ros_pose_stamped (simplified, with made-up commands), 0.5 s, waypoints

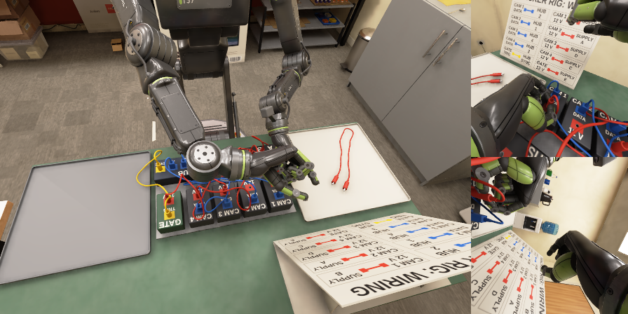R 680 134 217, 69 65 -32, -61 76 22, 13, tips 15 27 124, 15 67 125, 6 43 74, -10 41 66, -22 39 59. L 587 126 68, 54 -47 -70, -69 -72 -4, 3, tips 17 -33 108, 19 -56 109, 7 -45 62, -10 -43 56, -22 -42 51. Base. Camera 849 -76 625, -54 15 -82, 20 98 5
right_pose: {position: {x: 0.6804, y: 0.1337, z: 0.2167}, orientation: {x: -0.205, y: 0.785, z: 0.277, w: 0.515}}
right_gripper: {position: 0.0131}
right_thumb: {thumb_x: 0.0146, thumb_y: 0.0270, thumb_z: 0.1241}
right_index: {index_x: 0.0150, index_y: 0.0670, index_z: 0.1253}
right_middle: {middle_x: 0.0060, middle_y: 0.0432, middle_z: 0.0744}
right_ring: {ring_x: -0.0098, ring_y: 0.0405, ring_z: 0.0656}
right_little: {little_x: -0.0216, little_y: 0.0387, little_z: 0.0593}
left_pose: {position: {x: 0.5865, y: 0.1256, z: 0.0682}, orientation: {x: 0.853, y: -0.349, z: 0.368, w: 0.126}}
left_gripper: {position: 0.0026}
left_thumb: {thumb_x: 0.0175, thumb_y: -0.0328, thumb_z: 0.1078}
left_index: {index_x: 0.0189, index_y: -0.0555, index_z: 0.1090}
left_middle: {middle_x: 0.0066, middle_y: -0.0453, middle_z: 0.0623}
left_ring: {ring_x: -0.0100, ring_y: -0.0432, ring_z: 0.0560}
left_little: {little_x: -0.0219, little_y: -0.0420, little_z: 0.0510}
base: {forward: 0.0000, left: 0.0000, turn_left: 0.000}

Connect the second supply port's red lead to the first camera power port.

right_pose: {position: {x: 0.6803, y: 0.1336, z: 0.2167}, orientation: {x: -0.206, y: 0.785, z: 0.277, w: 0.515}}
right_gripper: {position: 0.0130}
right_thumb: {thumb_x: 0.0148, thumb_y: 0.0271, thumb_z: 0.1241}
right_index: {index_x: 0.0147, index_y: 0.0667, index_z: 0.1252}
right_middle: {middle_x: 0.0060, middle_y: 0.0432, middle_z: 0.0746}
right_ring: {ring_x: -0.0099, ring_y: 0.0405, ring_z: 0.0655}
right_little: {little_x: -0.0214, little_y: 0.0387, little_z: 0.0593}
left_pose: {position: {x: 0.5854, y: 0.1260, z: 0.0641}, orientation: {x: 0.853, y: -0.349, z: 0.367, w: 0.126}}
left_gripper: {position: 0.0004}
left_thumb: {thumb_x: 0.0195, thumb_y: -0.0532, thumb_z: 0.0943}
left_index: {index_x: 0.0228, index_y: -0.0352, index_z: 0.0944}
left_middle: {middle_x: 0.0066, middle_y: -0.0453, middle_z: 0.0622}
left_ring: {ring_x: -0.0101, ring_y: -0.0435, ring_z: 0.0560}
left_little: {little_x: -0.0215, little_y: -0.0420, little_z: 0.0509}
